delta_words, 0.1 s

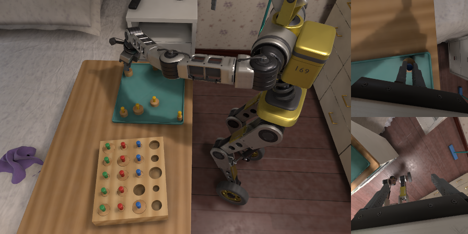R 200 673 1188, 0 100 0, 46 0 89, 110. L -238 866 946, -28 95 11, 38 0 92, 14. Base. Camera 923, -1 80 60, 100 1 0

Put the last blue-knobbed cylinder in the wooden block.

L right 1 up 15 tipaway 0 close 14 B500500500
